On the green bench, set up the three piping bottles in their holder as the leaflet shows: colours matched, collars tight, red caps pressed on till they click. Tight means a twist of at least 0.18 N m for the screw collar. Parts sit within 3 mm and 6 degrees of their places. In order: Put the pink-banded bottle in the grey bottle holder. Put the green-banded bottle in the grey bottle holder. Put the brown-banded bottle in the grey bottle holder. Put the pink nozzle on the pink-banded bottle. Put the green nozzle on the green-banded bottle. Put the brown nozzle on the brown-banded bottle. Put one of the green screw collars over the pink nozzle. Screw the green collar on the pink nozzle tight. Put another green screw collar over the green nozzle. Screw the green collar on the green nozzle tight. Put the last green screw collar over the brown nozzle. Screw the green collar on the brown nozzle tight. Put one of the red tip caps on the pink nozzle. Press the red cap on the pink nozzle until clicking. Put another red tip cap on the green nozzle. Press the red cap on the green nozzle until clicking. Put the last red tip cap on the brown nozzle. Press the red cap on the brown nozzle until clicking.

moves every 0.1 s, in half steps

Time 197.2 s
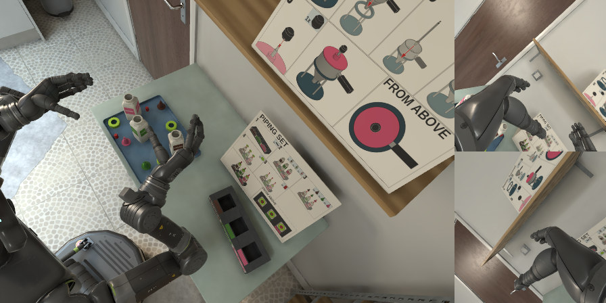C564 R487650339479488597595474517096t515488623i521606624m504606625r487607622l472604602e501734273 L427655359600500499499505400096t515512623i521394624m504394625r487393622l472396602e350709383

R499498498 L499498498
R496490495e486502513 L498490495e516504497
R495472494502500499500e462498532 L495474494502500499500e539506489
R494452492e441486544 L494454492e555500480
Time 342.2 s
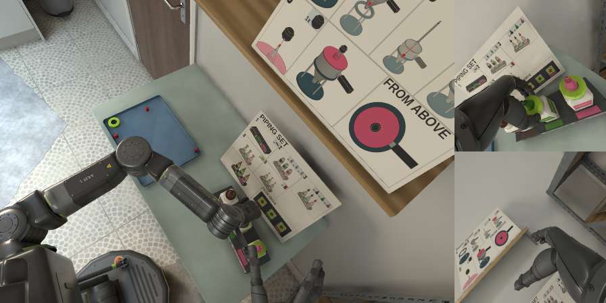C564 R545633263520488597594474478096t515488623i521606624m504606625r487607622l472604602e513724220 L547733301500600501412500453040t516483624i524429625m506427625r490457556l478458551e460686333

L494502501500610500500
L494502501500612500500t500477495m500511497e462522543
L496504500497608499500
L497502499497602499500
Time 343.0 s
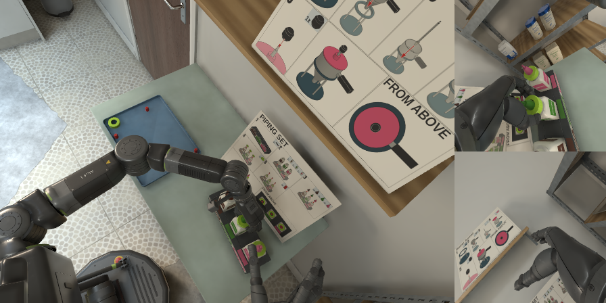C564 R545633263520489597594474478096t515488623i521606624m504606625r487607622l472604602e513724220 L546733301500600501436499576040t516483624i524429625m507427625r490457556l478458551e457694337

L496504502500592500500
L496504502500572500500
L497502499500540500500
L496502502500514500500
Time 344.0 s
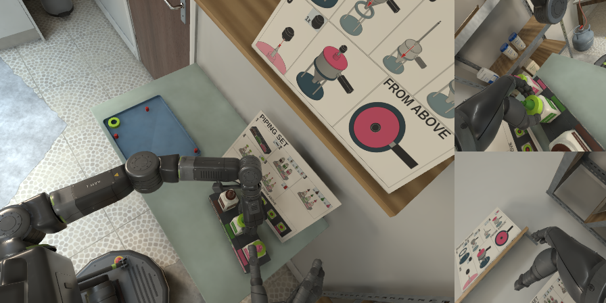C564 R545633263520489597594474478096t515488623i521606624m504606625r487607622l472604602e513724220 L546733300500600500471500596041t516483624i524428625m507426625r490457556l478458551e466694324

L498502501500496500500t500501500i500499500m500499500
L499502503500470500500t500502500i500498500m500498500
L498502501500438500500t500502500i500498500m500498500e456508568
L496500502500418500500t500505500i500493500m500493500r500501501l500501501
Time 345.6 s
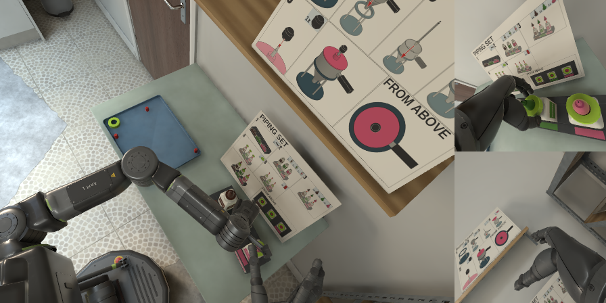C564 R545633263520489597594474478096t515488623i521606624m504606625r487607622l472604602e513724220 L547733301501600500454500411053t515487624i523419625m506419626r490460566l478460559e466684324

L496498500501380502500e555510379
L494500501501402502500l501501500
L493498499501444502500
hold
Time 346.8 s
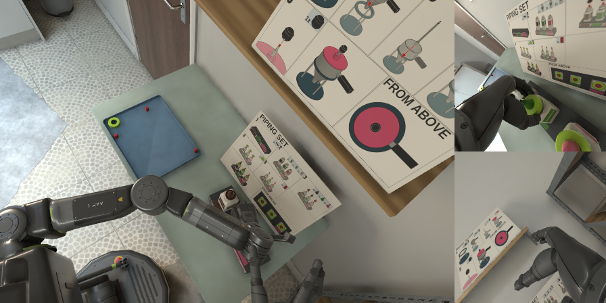C564 R545633263520489597594474478096t515488623i521606624m504606625r487607622l472604602e513724220 L547733301500600500506500400043t515484625i523426625m506426626r490460566l479461560e474686305

Lt500499500i501500500m500502499
Lt500490499i500502500m500505499r500500499l500500499
Lt501481497i499506499m500509498r500500497l500500498
Lt502476495i499510498m500511497l501500497
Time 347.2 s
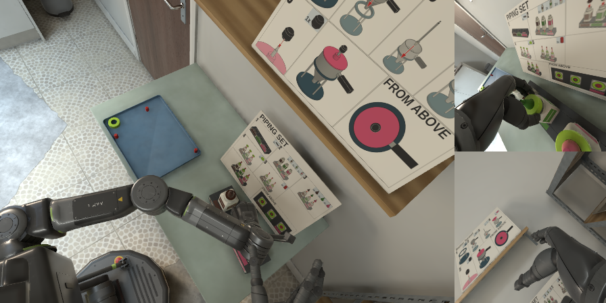C564 R545633263520489597594474478096t515488623i521606624m504606625r487607622l472604602e513724220 L547733301500600500506500400041t515482624i524427626m506426626r490460564l479461558e474686305

L496498502500504500500t502478495m500512496r500500497
L498498501500536500500t501478495i499511498m500513496r500500497l501499497
L498498501500576500500t501478495r500500497e468488585
L497498499500606500500r500500497l500500498
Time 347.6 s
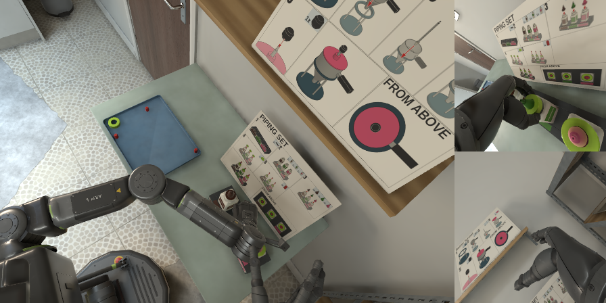C564 R545633262520488597594474478096t515488623i521606624m504606625r487607622l472604602e513724220 L547733301500600500475500403040t516482624i524427625m506426625r491460561l479460555e472685312

L496498500500616500500r500500497l500500498
L497498497498616501500e441498599
L497498499497616499500
L497498497497618499500r499499498l500499498
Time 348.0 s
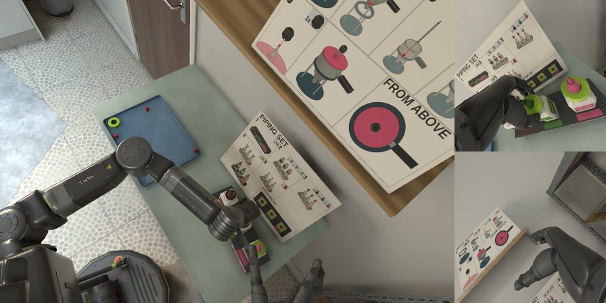C564 R545633263520489597594474478096t515488623i521606624m504606625r487607622l472604602e513724220 L547733301499600500414500448040t516482624i524427625m506427625r491460558l479460553e461684331

L497498497499618498500e448522565
L497498497499612498500e460516547
L497498499499602498500r500498499l500499499
L497498499498596501500
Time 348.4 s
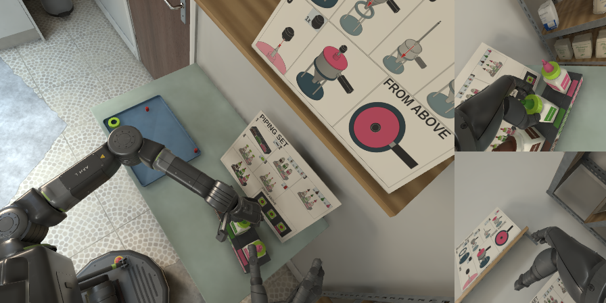C564 R545633263520489597594474478096t515488623i521606624m504606625r487607622l472604602e513724220 L546734301500600501402500518040t516482624i524427625m506427625r490458556l478459551e453687341

L498498501498594501500
L498498501498594501500
L497498499500596500500
L497498499500604500500e551516438
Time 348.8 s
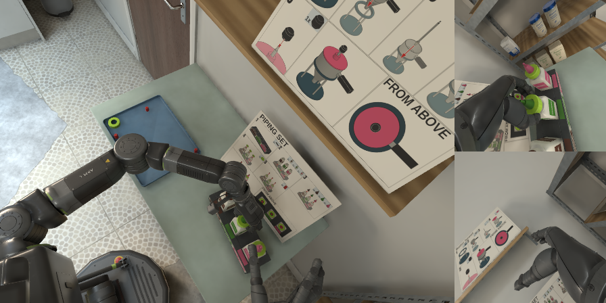C564 R545633263520489597594474478096t515488623i521606624m504606625r487607622l472604602e513724220 L546734301500600500431499572040t516482624i524427625m506427625r490458556l478459551e456694338

L497498497500598500500
L497498499500586500500
L496498500500560500500
L496498500
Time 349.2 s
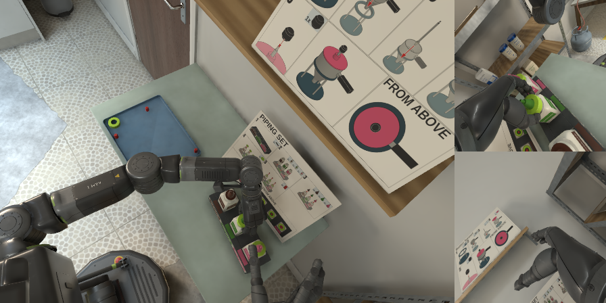C564 R545633263520489597594474478096t515488623i521606624m504606625r487607622l472604602e513724220 L546734301500600500475500597040t516482624i524427625m506427625r490458556l478459551e467694324

L496498500502510499500
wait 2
Lt501484497i499508499m500509498
Lt500495500i500502500m500503500
Lt500501500i500499500m500499500
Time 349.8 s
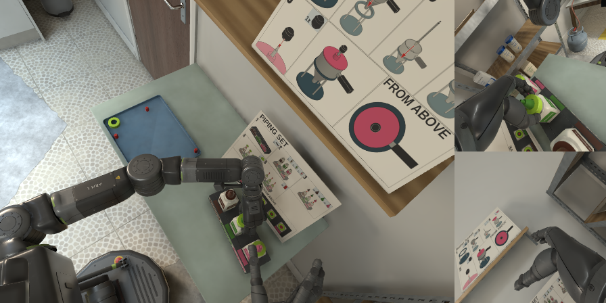C564 R545633263520489597594474478096t515488623i521606624m504606625r487607622l472604602e513724220 L546734301500600500477500597041t516483625i524427626m506426626r490458556l478459551e468693322

L498496501500496500500t500501500i500499500m500499500
L498498501500472500500t500501500i500498500m500498500
L498498501500444500500t500502500i500498500m500498500e455510571
L496500500500426500500t500505500i500493500m500494500r500501502l500501501
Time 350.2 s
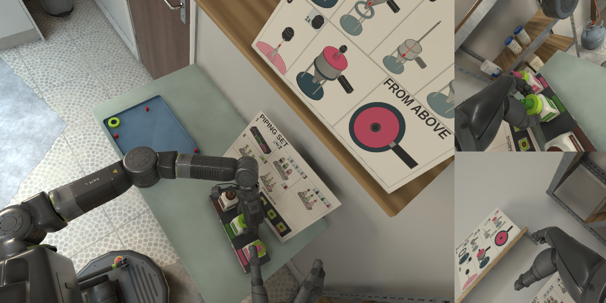C564 R545633263520489597594474478096t515488623i521606624m504606625r487607622l472604602e513724220 L546734301500600501455499589046t516485625i524424626m506423626r490458556l478459551e464694328

L497496499499418498500t500504500i499495500m500495500r500501504l500501503
L498496496499412498500t499501500l501502506
L499496498499406498500r500501506e461470544
L499498498499404498500r500501505l500500503
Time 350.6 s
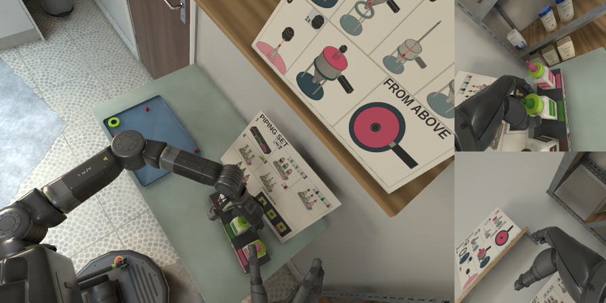C564 R545633263520489597594474478096t515488623i521606624m504606625r487607622l472604602e513724220 L546734301500600501413499549053t515487625i523420626m506419626r490459562l479461557e454692340

L499498498499404498500r500501505l500500503e488468512
L500498496497402499500r500500502l500500502e509492491
L501498497498394501500r500500502
L502496499500386500500l500500501
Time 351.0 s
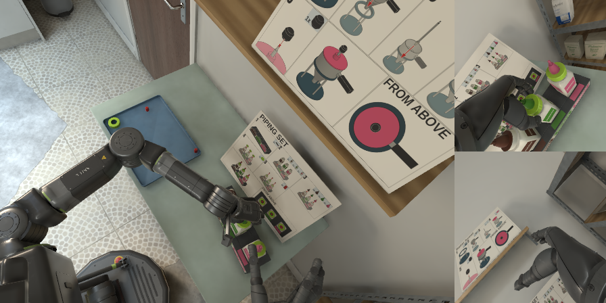C564 R545633263520489597594474478096t515488623i521606624m504606625r487607622l472604602e513724220 L546734301500600500401500484053t515487625i523420626m506419626r490460566l478461559e454688340

L500496500502380499500
L500496500502376499500
L500496500500374500500e567492404
L499498503501374502500
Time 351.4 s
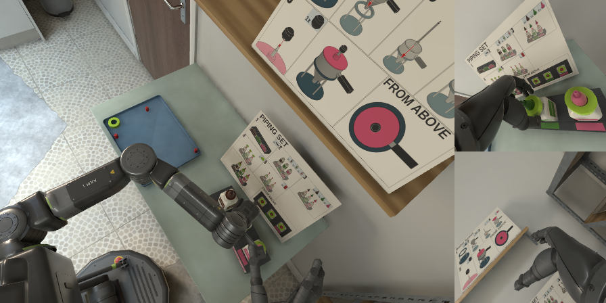C564 R545633263520489597594474478096t515488623i521606624m504606625r487607622l472604602e513724220 L547734301501600500443500418053t515487625i523420626m506419626r490460566l478461559e464686327

L496498502501374502500
L496498500501396502500
L495498498501438502500
L493500499
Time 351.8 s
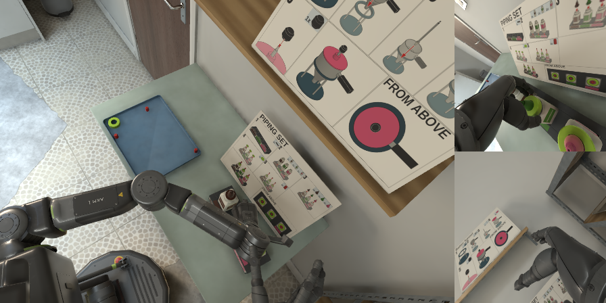C564 R545633262520488597594474478096t515488623i521606624m504606625r487607622l472604602e513724220 L547733301500600500498500400053t515487625i523420626m506419626r490460566l478461559e473687309

hold
hold
hold
hold
Lt500495500i500505500m500506500
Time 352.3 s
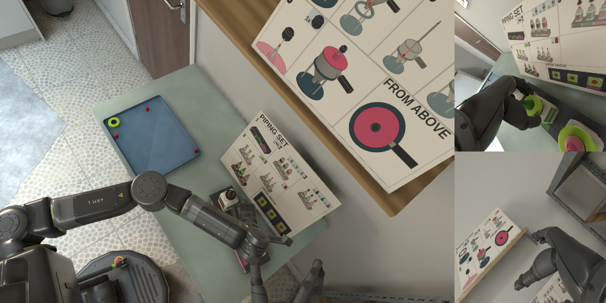C564 R545633263520489597594474478096t515488623i521606624m504606625r487607622l472604602e513724220 L547734301500600500498500400052t515487625i523420626m506419626r490460566l478461559e473687308

hold
Lt500495500i500505500m500506500
Lt500495500i500506500m500506500
Lt500500499i500506499m500501499
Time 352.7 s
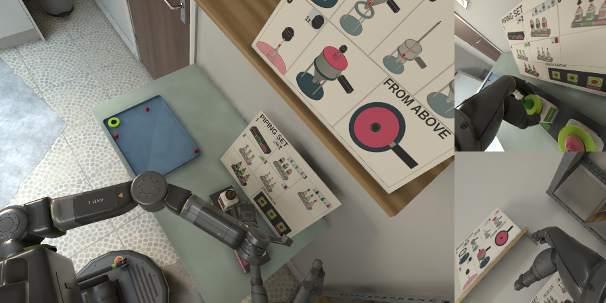C564 R545633263520489597594474478096t515488623i521606624m504606625r487607622l472604602e513724220 L546734301500600500498500400043t515484625i524426626m506425626r490460566l478461559e473687308

Lt500499499i500502499m500502499
Lt501490498i500503499m500504498r500500499l501500499
Lt501480497i499506499m500508498r500500497l501500497
Lt502476495i499510498m500511497
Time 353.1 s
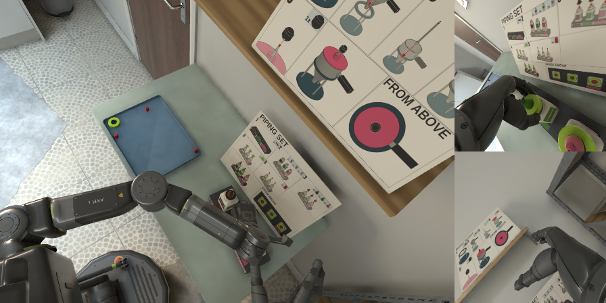C564 R545633263520489597594474478096t515488623i521606624m504606625r487607622l472604602e513724220 L547734301500600500498500400041t515482624i524427625m506426625r490460564l479461557e473687308

Li499511498r500500497l501500497
L498496501500520500500m500512497r500500497l501500498e490492522
L500496500500564500500r500500497l500500498
L498496501500602500500r500500497l500500498
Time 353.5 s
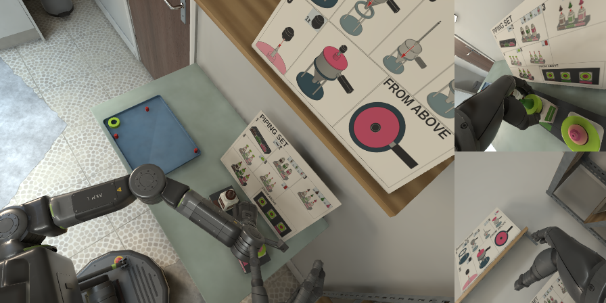C564 R545633262520488597594474478096t515488623i521606624m504606625r487607622l472604602e513724220 L547734301500600501472500404040t516482624i524427625m506426625r490460561l479461555e472686313

L496498502500620500500e443492611
L496498500497622499500r500499497l500499498
L497498497497624499500
L497498497499620498500e442518576
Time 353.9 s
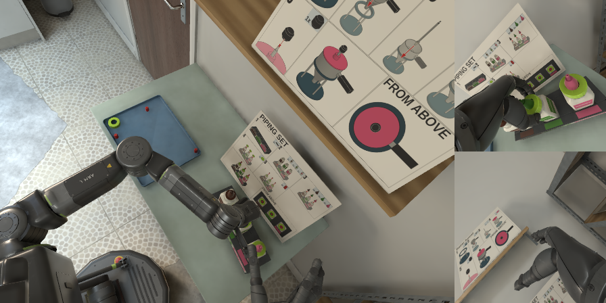C564 R545633263520489597594474478096t515488623i521606624m504606625r487607622l472604602e513724220 L547734301499600500411500454040t516482624i524427625m506426625r491459558l479460552e460686333

L497498499499614498500t500478496r499499498l500499499
L497496499500606500500e466512537
L497498499498600501500
L497496499499598498500t500478495r500498499l500499499
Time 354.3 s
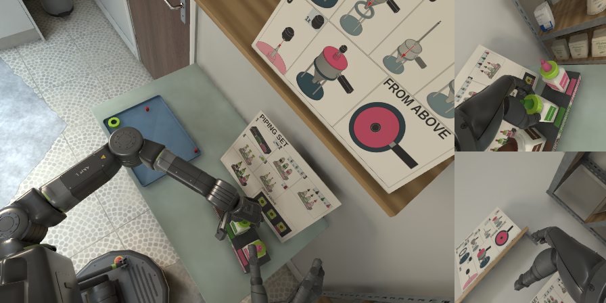C564 R545633263520489597594474478096t515488623i521606624m504606625r487607622l472604602e513724220 L546734301499600501402499522040t516482625i524427625m506426625r490458556l478459551e453689341

L497498499497596499500
L498498501497598499500
L497498499498598501500
L497498499500594500500
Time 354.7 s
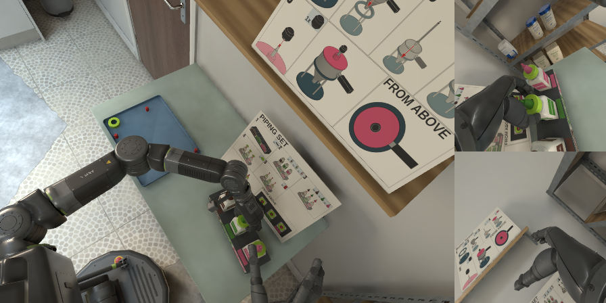C564 R545633263520489597594474478096t515488623i521606624m504606625r487607622l472604602e513724220 L546734301500600500435500576040t516482625i524427625m506426625r490457556l478458551e456696337

L497498499502586499500
L497498499502580499500
L497498499500558500500
L497498497500530500500
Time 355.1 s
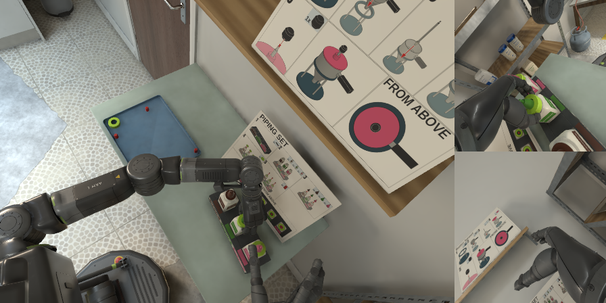C564 R545633263520489597594474478096t515488623i521606624m504606625r487607622l472604602e513724220 L546734301500600499476500597040t516482625i524427625m506426625r490457556l478458551e467694323

hold
hold
hold
hold
Lt499486497i499507499m500508498
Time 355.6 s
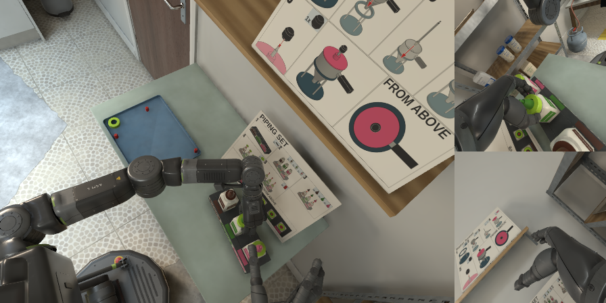C564 R545633263520489597594474478096t515488623i521606624m504606625r487607622l472604602e513724220 L546734301500600500477500597040t516482625i524427625m506426625r490457556l478458551e468694321

L497496499t500497500i500502500m500502500
Lt500501500i500499500m500499500
L496496500500496500500t500501500i500498500m500498500
L498498501500474500500t500501500i500498500m500498500e476506539
L498498501500446500500t500502500i500498500m500498500
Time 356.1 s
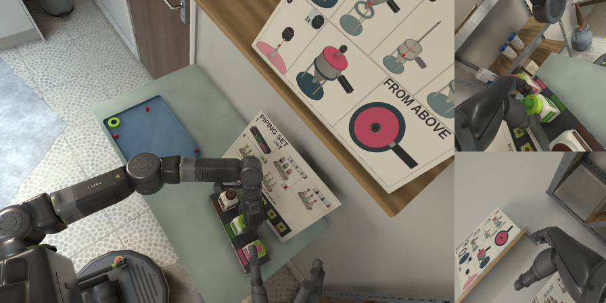C564 R545633263520489597594474478096t515488623i521606624m504606625r487607622l472604602e513724220 L546734301500600501467499594045t516484625i524425626m506424626r490457556l478458551e467694323

L496498500500428500500t500505500i500494500m500495500r500501502l500501501
L496498500499420498500t499503500r500503503l501503503
L497498499499410498500r500501505l500501504e449488562
L499498498499404498500i499499500r500501503l500501503
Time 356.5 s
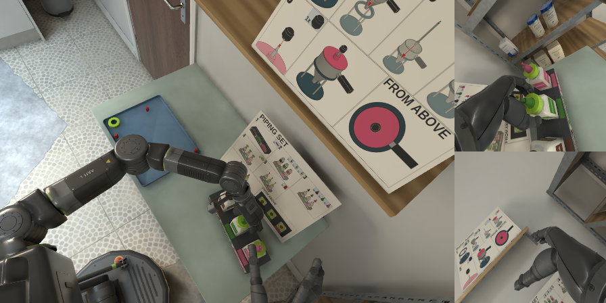C564 R545633263520489597594474478096t515488623i521606624m504606625r487607622l472604602e513724220 L546734301500600501422499563054t515488625i524419626m506419626r490459560l478460554e456695338

L500496496499404498500t500499500r500500502l501501505
L500498496497404499500r500499504
L499498498498402501500r500500504l501500504
L500498500498400501500r500500502l500500502
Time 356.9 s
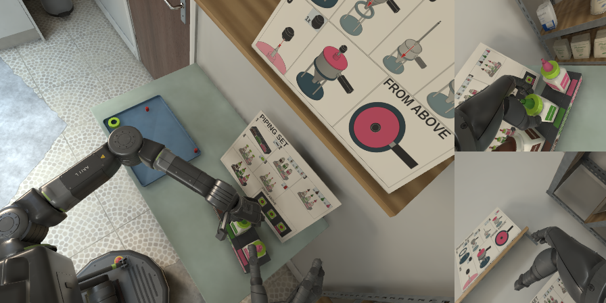C564 R545633263520489597594474478096t515488623i521606624m504606625r487607622l472604602e513724220 L546734301500600500400500504053t515487625i523419626m506419626r490459564l479461559e453688341

L500496500500396500500r500500502
L500498500500386500500r500501501
L500496500502378499500
L500498500502376499500r500501501
